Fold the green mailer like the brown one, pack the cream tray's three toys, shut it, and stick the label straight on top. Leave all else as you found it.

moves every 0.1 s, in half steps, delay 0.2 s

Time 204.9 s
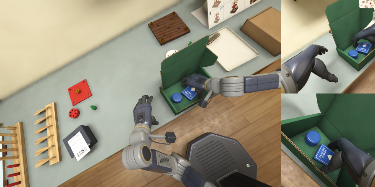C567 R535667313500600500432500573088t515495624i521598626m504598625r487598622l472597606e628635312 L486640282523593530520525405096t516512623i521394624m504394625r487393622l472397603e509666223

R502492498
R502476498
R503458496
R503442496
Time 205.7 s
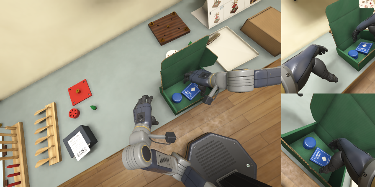C567 R535652312500600500432500573088t515495624i521598626m504598625r487599622l472599605e625629314 L486640282523593530520525405096t516512623i521394624m504394625r487393622l472397603e509666223

hold
hold
hold
hold
R539500472t500507500i500494500m500493500r500494500l501497501
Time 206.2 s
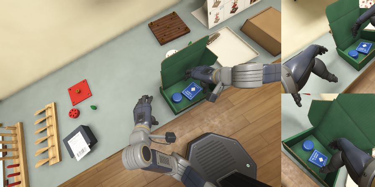C567 R536645312500600500432500573088t515495624i521598626m504598625r487599622l472599605e623624315 L486640282523593530520525405096t516512623i521394624m504394625r487393622l472397603e509666223

R577500449t500512500i500489500m500488500r500489500l501493503
R597498463500502500500t500511500i500490500m500488500r500489500e566518504
R605498490t500511500i500490500m500488500r500489500l500490503e583520501
R607500513t500511500i500490500m500488500r500489500l500484502e602524496
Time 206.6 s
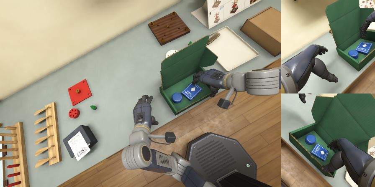C567 R549645305500600500432499574068t515505625i521588626m504588625r488589622l473593608e632627315 L486640282523593530520525405096t516512623i521394624m504394625r487393622l472397603e509666223

R605500531t500510500i500490500m500490500r500489500e609522487
R591498553500502500500t500508500i500496500m500495500r500495500l500496500
R567498573t500502500i500495500m500497500r500496500l500498499
R532500590t500502500m500499500
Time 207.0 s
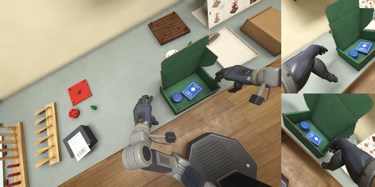C567 R571645312499600500433499574045t515517625i521578626m504576625r488577622l473578610e655632312 L486640282523593530520525405096t516512623i521394624m504394625r487393622l472397603e509666223

R498500601t500502499i500496499m500498499
R478498604500502498500t500502500i500499500m500499500e488482510
R470498603m500501500e475474516
R474500601m500501500e473480514
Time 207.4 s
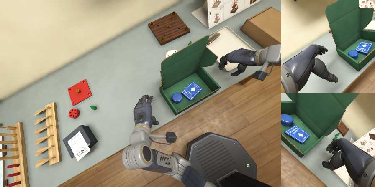C567 R573645334500600499433501575039t515519624i521574625m504574625r488575622l473577609e659632311 L486640282522593530520525405096t516512623i521394624m504394625r487393622l472397603e509666223

R482500602502502502500e474484512
R496500605e478482511
R508504606
R516506604
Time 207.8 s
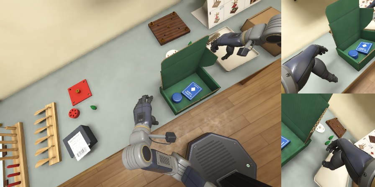C567 R569646357500600499434501575040t515520625i521574626m504575625r488575622l473577609e654627314 L486640282522593530520525405096t516512623i521394624m504394625r487393622l472397603e509666223

R522508603502502500500
R523512597
R520516590
R519522586
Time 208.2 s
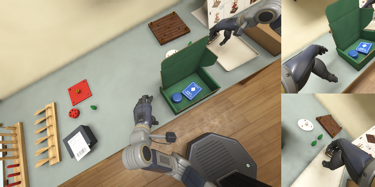C567 R574648380500600499435501576040t515520625i521574626m504575625r488575622l473577609e649624316 L486640282522593530520525405096t516512623i521394624m504394625r487393622l472397603e509666223

R516526575
R509516544
hold
R500498498
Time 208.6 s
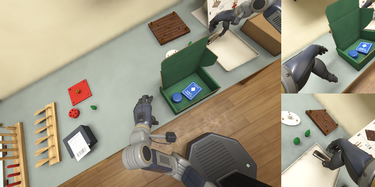C567 R578653395500600499435501576040t515520625i521574626m504575625r488575622l473577609e643621317 L486640282522593530520525405096t516512623i521394624m504394625r487393622l472397603e509666223

R500498498502502500500
hold
hold
hold
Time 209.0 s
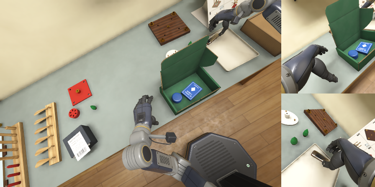C567 R577653396500600500435500576040t515520625i521574626m504575625r488575622l473577609e642621317 L486640282522593530520525405096t516512623i521394624m504394625r487393622l472397603e509666223

R501498496
R501502496
R503520496500504500500
R503538496500506500500e505516497
R502538498500504500500
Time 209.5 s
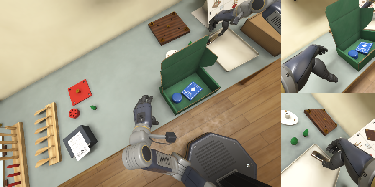C567 R577654396500600500436500576040t515520625i521574626m504575625r488575622l473577609e642621317 L486640282522593530520525405096t516512623i521394624m504394625r487393622l472397603e509666223

R500528498
R500524498
R501522496
R506514491
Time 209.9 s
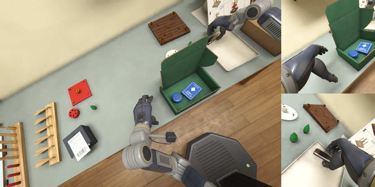C567 R577663396500600500438500578040t515520625i521574626m504575625r488575622l473577609e643626316 L486640282522593530520525405096t516512623i521394624m504394625r487393622l472397603e509666223

R510502487
R510498485
R510500487
R507504491
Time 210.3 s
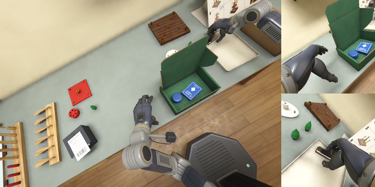C567 R579665394500600500438500578040t515520625i521574626m504575625r488575622l473577609e645628315 L486640282522593530520525405096t516512623i521394624m504394625r487393622l472397603e509666223

R503508496
hold
hold
hold
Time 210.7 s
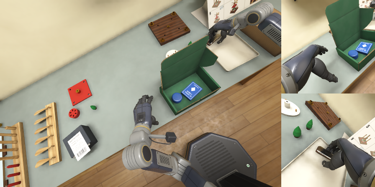C567 R580666393500600500438500578040t515520625i521574626m504575625r488575622l473577609e646629315 L486640282522593530520525405096t516512623i521394624m504394625r487393622l472397603e509666223

hold
hold
R501498496
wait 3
R500498498t500506500i500493500m500496501r500494500l500494500
hold
Ri500493499m500495500r500494500l500494500
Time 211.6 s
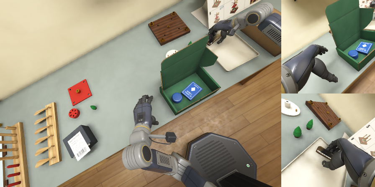C567 R580666393500600500438500578040t515520625i521574626m504575625r488575622l473577609e646629315 L486640282522593530520525405096t516512623i521394624m504394625r487393622l472397603e509666223

Rt500505500i500493500m500494500r500494500l500495500
Rt500505500i500494500m500494500r500494500l500495500
Rt499500500i500499500m500495500r500494500l500495500
Ri500501499m500494499r500500499l500496500
